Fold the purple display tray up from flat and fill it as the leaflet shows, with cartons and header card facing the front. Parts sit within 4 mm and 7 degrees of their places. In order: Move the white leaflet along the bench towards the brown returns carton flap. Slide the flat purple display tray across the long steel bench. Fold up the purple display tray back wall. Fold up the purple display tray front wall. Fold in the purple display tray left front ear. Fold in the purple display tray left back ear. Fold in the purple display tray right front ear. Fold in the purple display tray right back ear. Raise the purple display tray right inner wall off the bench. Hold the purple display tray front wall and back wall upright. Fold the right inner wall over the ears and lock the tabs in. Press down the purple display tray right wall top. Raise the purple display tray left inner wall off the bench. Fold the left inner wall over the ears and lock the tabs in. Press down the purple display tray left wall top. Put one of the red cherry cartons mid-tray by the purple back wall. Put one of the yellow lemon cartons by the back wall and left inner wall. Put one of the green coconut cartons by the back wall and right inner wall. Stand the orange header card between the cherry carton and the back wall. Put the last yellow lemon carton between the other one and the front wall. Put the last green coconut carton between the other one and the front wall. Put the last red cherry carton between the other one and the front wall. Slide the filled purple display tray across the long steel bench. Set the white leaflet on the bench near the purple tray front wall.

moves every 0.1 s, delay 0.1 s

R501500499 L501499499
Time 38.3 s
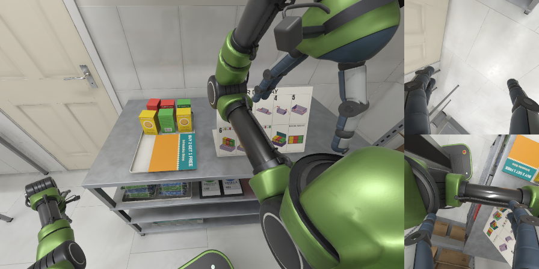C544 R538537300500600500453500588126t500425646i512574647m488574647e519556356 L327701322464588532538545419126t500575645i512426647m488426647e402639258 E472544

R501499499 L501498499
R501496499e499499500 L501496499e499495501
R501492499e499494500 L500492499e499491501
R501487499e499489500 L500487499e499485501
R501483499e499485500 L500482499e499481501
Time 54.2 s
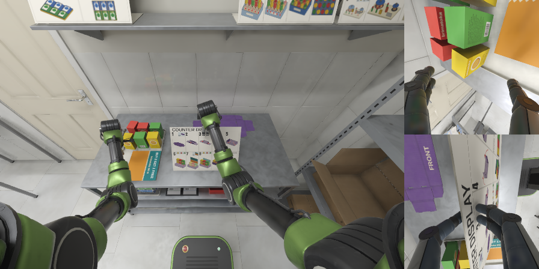C551 R505667393500600500501500400015t500483645i512515647m488515647e535639299 L376687387473577558501560420126t500575645i512426647m488426647e425645290 E500550

Rt500504500
Rt500504500
Rt500504500
Rt500504500
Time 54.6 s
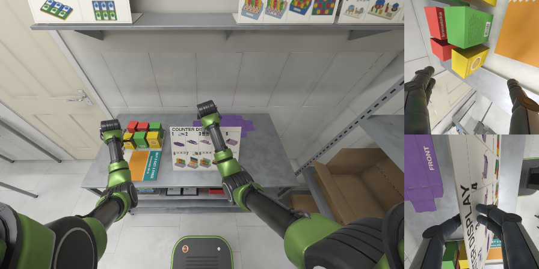C551 R505667393500600500501500400011t500488645i512516647m488516647e535639298 L376687387473577558501560420126t500575645i512426647m488426647e425645290 E500550

Rt500504500
Rt500504500
Rt500502500
Rt500505497i500494498m500494498
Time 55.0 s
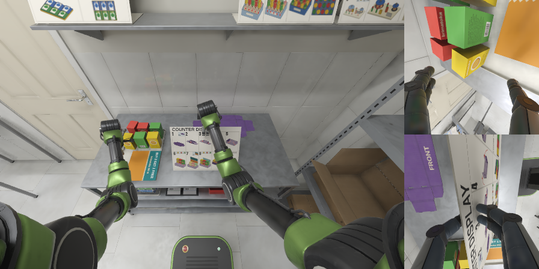C551 R505667393500600500501500400007t500492645i512516647m488516647e535639298 L376687387473577558501560420126t500575645i512426647m488426647e425645290 E500550

Rt500513492i500487495m500487495
Rt500521487i500481492m500481492
Rt500522487i500482492m500482492
Ri500482492m500482492
R501497495t500521487
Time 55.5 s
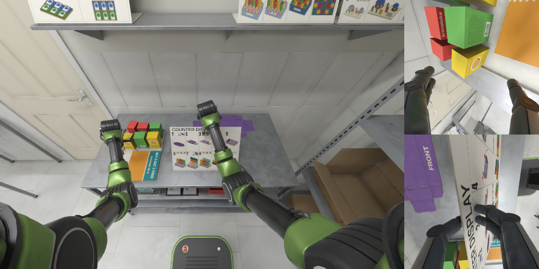C551 R505667393500600499501499400001t500495643i512513645m488513645e535639298 L376687387473577558501560420126t500575645i512426647m488426647e425645290 E500550

R502494488
R502489475
R502483461
R502472452
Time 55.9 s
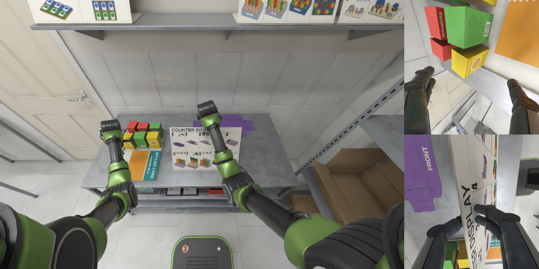C551 R505666390500600499501499400000t500495643i512512645m488512645e535640297 L376687387473577558501560420126t500575645i512426647m488426647e426645289 E500550

R503457451
R514448459501505501500
R533448471502513502500t500518489
R553457484503521502500
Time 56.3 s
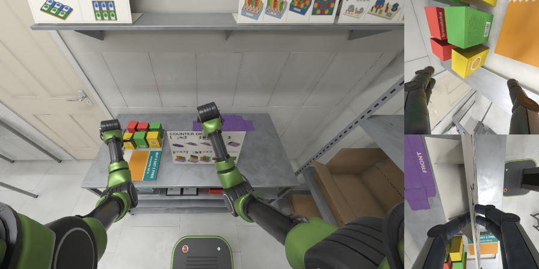C551 R506655376500600500500500400000t500498641i512512645m488512645e536645290 L376687387473577558501560420126t500575645i512426647m488426647e425645290 E500550

R568469494503527503500t500515491i500482491m500481491
R576478501503530503500
R579483505503532503500
R579485507502532502500
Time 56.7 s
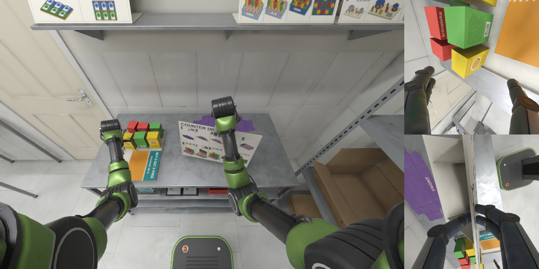C551 R524644373497600504475503403000t500497642i512512645m488512645e541646291 L376687387473577558501560420126t500575645i512426647m488426647e426645290 E500550

R579486507502533502500
R579486507502533502500
R579487507502533502500
R579486507501533501500
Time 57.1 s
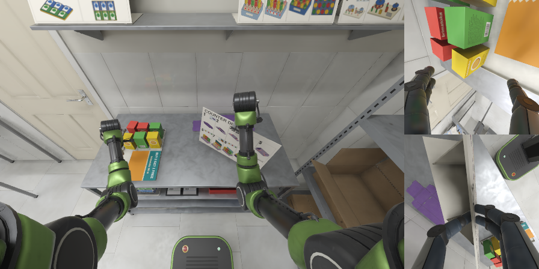C551 R549640375496600508443504418000t500497642i512512645m488512645e549645295 L376687387473577558501560420126t500575645i512426647m488426647e425645290 E500550

R579487506501533501500
R579486507500532501500
R578487506499532501500
R578487506498532500500
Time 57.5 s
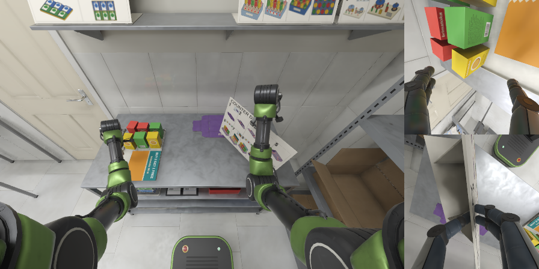C551 R573636378497599510418503444000t500497642i512512645m488512645e558641300 L376687387473577558501560420126t500575645i512426647m488426647e425645290 E500550

R578487506496532500500
R578488506495531500500
R576489505493531500500
R564496504494526500500
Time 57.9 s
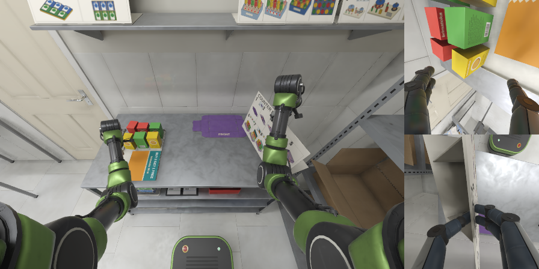C551 R598633381498600506403500475000t500497642i512512645m488512645e569633308 L376687387473577558501560420126t500575645i512426647m488426647e425645289 E500550

R544507502495518499500
R524514500497510499500
R510513499t500516492
hold
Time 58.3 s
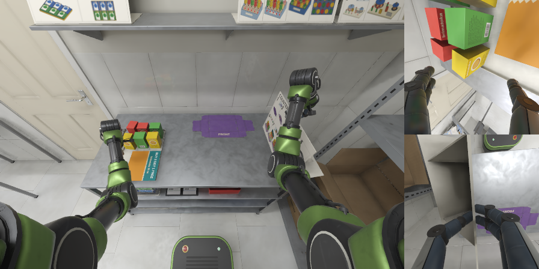C551 R614634382499600500400499499000t500497642i512512645m488511645e577626312 L376687387473577558501560420126t500575645i512426647m488426647e425645289 E500550

hold
hold
hold
hold
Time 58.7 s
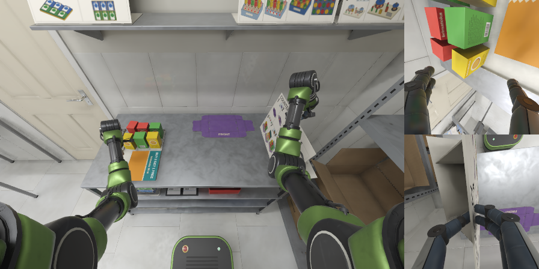C551 R616636382499600500400499500000t500497643i512512645m488511645e577626312 L376687387473577558501560420126t500575645i512426647m488426647e425645289 E500550

hold
R499498498
R498498498
hold
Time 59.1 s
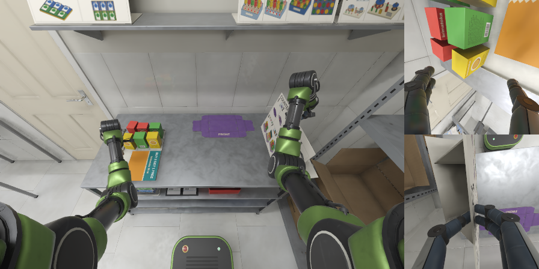C551 R616636382500600500400500500000t500497643i512512645m488511645e577626312 L376687387473577558501560420126t500575645i512426647m488426647e425645289 E500550

hold
hold
hold
R499513500
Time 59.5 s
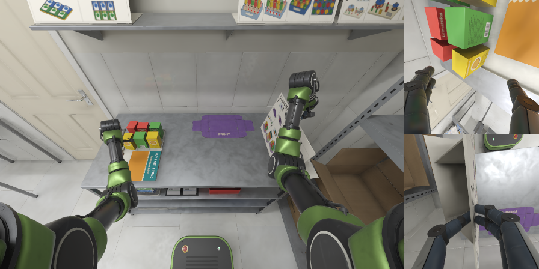C551 R615636382500600500400500500000t500497643i512512645m488511645e577626312 L376687387473577558501560420126t500575645i512426647m488426647e425645289 E500550

R499527502
R499541502
R499546501
R499543499
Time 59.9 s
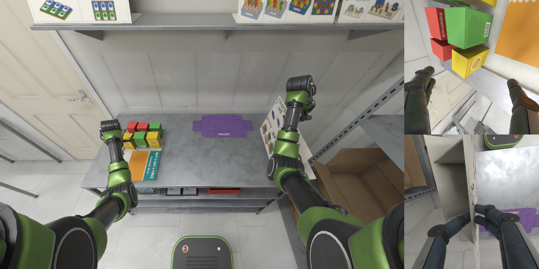C551 R615643383500600500400500500000t500497643i512512645m488511645e576629310 L376687387473577558501560420126t500575645i512426647m488426647e425645289 E500550

R499535499
R500526498
R501518498
R509512498500500502500
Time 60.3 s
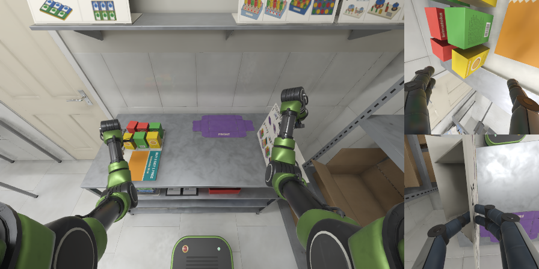C551 R615655383499600500400499500000t500497643i512512645m488511645e575633306 L376687387473577558501560420126t500575645i512426647m488426647e425645289 E500550

R518507498501500505500
R532506499501500509500
R542508499501500512500
R550512498500500514500
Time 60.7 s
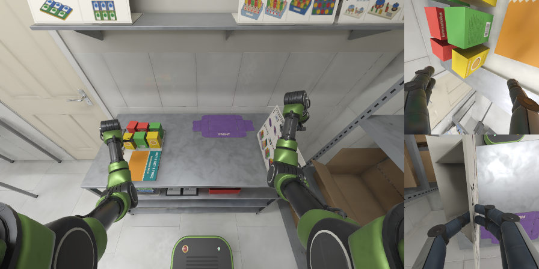C551 R619659383495600500400495500000t500497643i512512645m488511645e578633306 L376687387473577558501560420126t500575645i512426647m488426647e425645289 E500550

R554515498500500515500
R552519498500500515500t500515492i500482491m500481490
R547520498501500514500
R532516498501500510500
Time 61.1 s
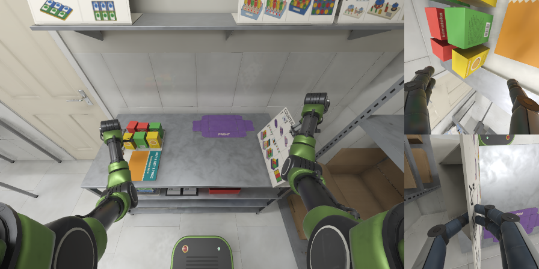C551 R635664383479598500402479500000t500497643i512512645m488511645e590624308 L376687387473577558501560420126t500575645i512426647m488426647e425645290 E500550

hold
hold
hold
hold
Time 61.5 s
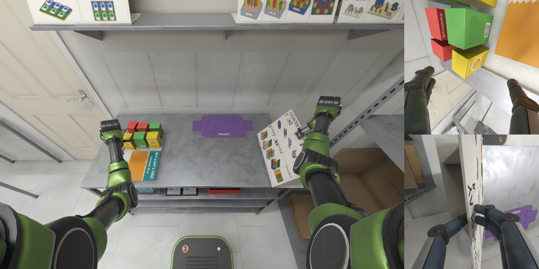C551 R643668383470595500405470499000t500496643i512512645m488511645e597618309 L376687387473577558501560420126t500575645i512426647m488426647e424645289 E500550

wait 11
Rt500513493i500486493m500487494
Rt500505499i500492498m500492498
Rt500478508i500517506m500517506
Rt500452509i500546506m500546506
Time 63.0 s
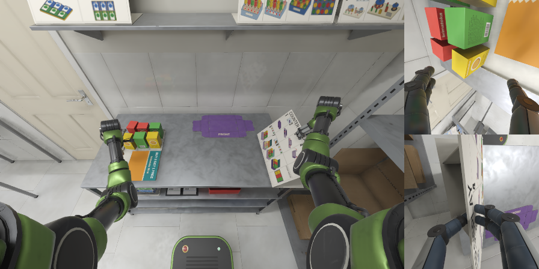C551 R643668383470596500404470499000t500496643i512512645m488511645e598618309 L376687387473577558501560420126t500575645i512426647m488426647e425645290 E500550

Rt500439503i500552503m500552503
Rt500456497
Rt500472493i500525494m500525494
Rt500485495i500514496m500515496
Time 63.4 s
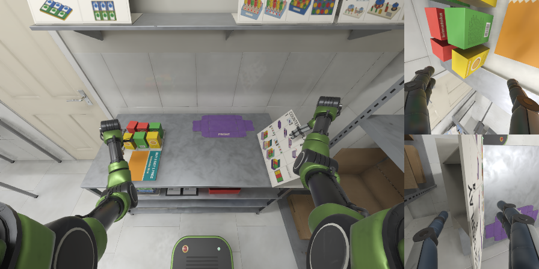C551 R643668383471596500404471500102t500440650i512560651m488559651e597618309 L376687387473577558501560420126t500575645i512426647m488426647e425645289 E500550

Ri500509497
R501496499t500501499i500499499m500499499 L502499499502500500500t500496500i500504500m500504500
R506482499t500511499i500490499m500489499 L515496501509498501500t500488500i500512500m500512500
R510467499503501499500i500489499 L532492502518495501500t500488500i500512500m500512500
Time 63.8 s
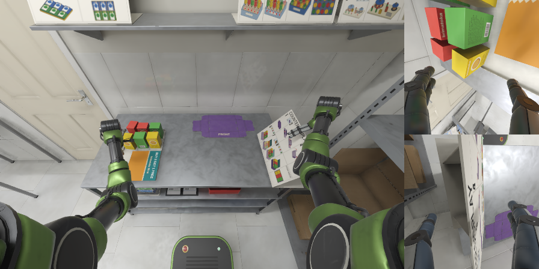C551 R643668383471596500404471499126t500426646i512572647m488573647e597618309 L376687387473577558501560420126t500574646i512427647m488427647e425645289 E500550

R507459501512505497500t500511499i500490499m500490499 L548488503524493499500t500489500i500511500m500511500
R499461501523510495500t500512500i500489500m500489500 L557485504528492496500t500489500i500511500m500511500
R486469502534515496500t500513500i500488500m500488500 L562483508529491493500t500489500i500511500m500511500
R473475503541520499500t500512500i500488500m500488500 L566483514530490489500t500489500i500511500m500511500
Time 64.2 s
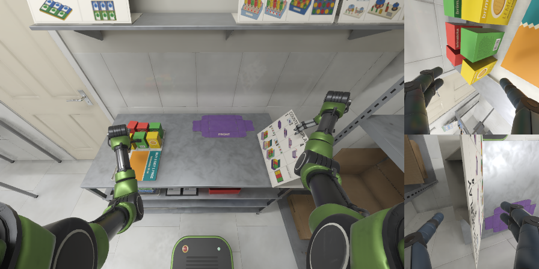C551 R645658384473596511404473501099t500441645i512558647m488558647e598620307 L388684388469563571506576435100t500559646i512442647m488442647e432652279 E500550

R462480505545523505500t500504500i500497500m500497500 L567483522529489485500t500499500i500500499m500500499
R455484508545525512500t500514500i500489500m500489500 L567484529527489482500t500491500i500506500m500506500
R452487513543526519500t500503500i500497500m500498500 L565484535525489479500t500497500i500504500m500504500
R452491519540526527500t500512499i500490500m500490500 L564484539523489476500t500496499
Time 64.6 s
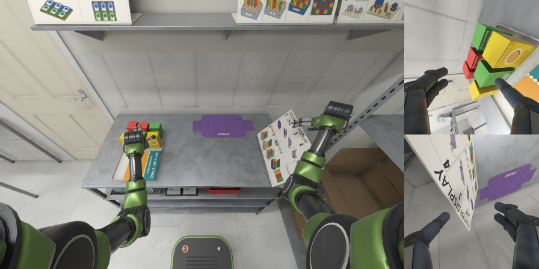C551 R636650388480580557405469510077t500453646i512547647m488548647e588639293 L409678396466543584523590463084t500551646i512450647m488450647e440656272 E500550

R453495525536525533500t500496500i500502500m500501500 L563484541521489473500t500493499i500507500m500507500
R454498530532524538500 L562484543519488471500t500483498i500514499m500514499
R456500534527523541500i500504500 L560484546516488469500t500501500i500499500m500499500
R457501536524522544500 L557484549514487467500i500495500m500495500
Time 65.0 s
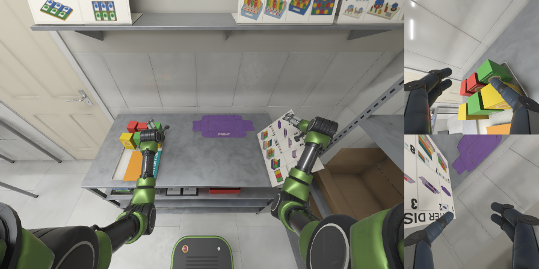C551 R621648396482543588425436516070t500456645i512544647m488543647e579649282 L429673409465531588550586490064t500540645i512459647m488459647e444654276 E500550

R458503537521521546500 L554484553511487465500i500493500m500493500
R459504538518521548500 L552484556509486464500
R461506538514521549500 L550485557506485464500
R463509539511521550500 L549484558503485463500
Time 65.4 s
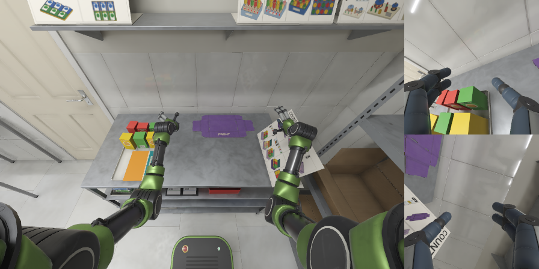C551 R608648408491513599468406509074t500454646i512545647m488545647e573651280 L447668425463532587578562510074t500546645i512455647m488455647e448648288 E500550

R466512539508520550500 L544485554500486465500
R469514540505520551500 L538486547498488469500
R472515539502520551500 L527490533498491478500
R473516539499521551500 L514493518
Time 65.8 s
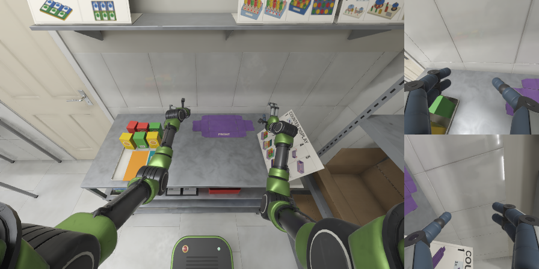C551 R597651421510502599523403500074t500454646i512545647m488545647e570650284 L461664442463545582592529526074t500546645i512455646m488455646e454635306 E500550

R474516539497521550500 L505496506
R473516539495521550500
R474515538493521550500 L499497499500500499500
R475515538491521549500 L499498499
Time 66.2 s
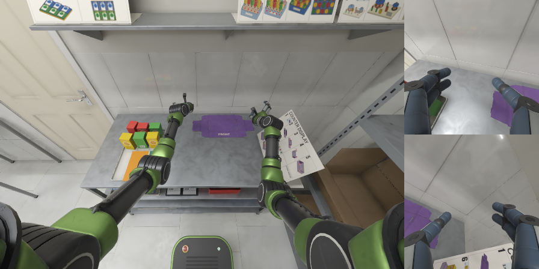C551 R590657433528515595570429490074t500454646i512545647m488545647e567644294 L465663447465550579594519530074t500546645i512455646m488455646e456629311 E500550

R478513535490520545500
R481511530489518539500
R486507520491513528500
hold
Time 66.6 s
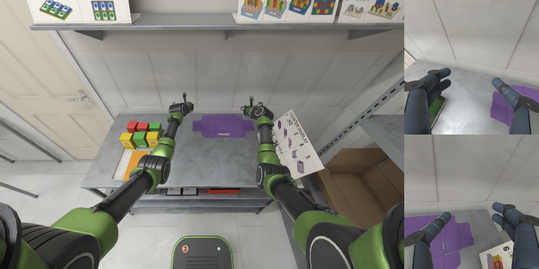C551 R583662445535541584593470477074t500454646i512545647m488545647e566633308 L465663447465550579594518530074t500546645i512455646m488455646e456629311 E500550

R495500502498503507500
hold
hold
hold
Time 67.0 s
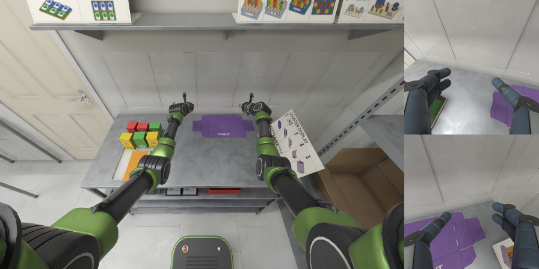C551 R581663448533550580594482472074t500454646i512545647m488545647e566629312 L465663447465550579594518530074t500546645i512455646m488455646e456629311 E500550

R500499499
hold
L498499499
hold
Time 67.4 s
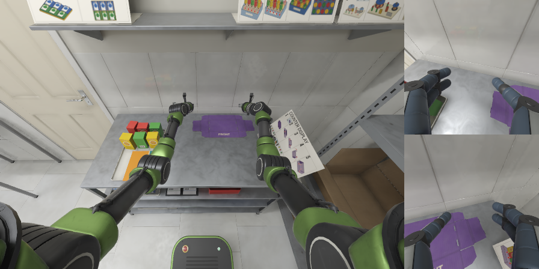C551 R581664448533550580594482472074t500454646i512545647m488545647e566629312 L465663447465550579594518530074t500546645i512455646m488455646e456629311 E500550

hold
hold
L499499498
B503498500
B512491500
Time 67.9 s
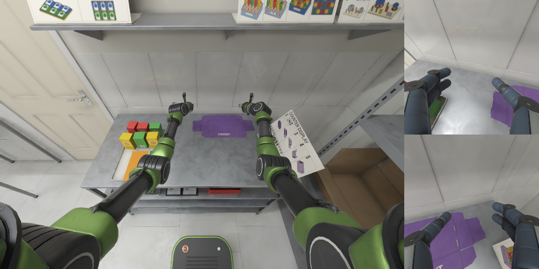C551 R581664448533550580594482472074t500454646i512545647m488545647e566629312 L465663447465550579594518530074t500546645i512455646m488455646e456629311 E500550

B523482500
B533474500
B539469500
B542467500
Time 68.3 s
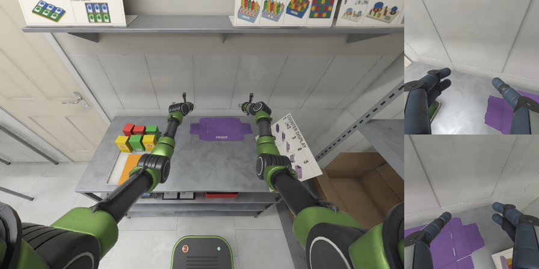C550 R582663449534550580594482472074t500454646i512545647m488545647e566628313 L466663448465550579594518530074t500546645i512455646m488455646e456628312 E500550

B539469500
B532475500
B522483500
L495495493 B511492500
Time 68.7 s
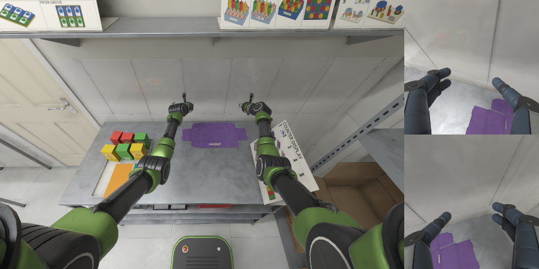C551 R580665447533550580594483472074t500454646i512545647m488545647e563629308 L464664446465550579594519530074t500546645i512455646m488455646e453629307 E500550

hold
hold
hold
hold
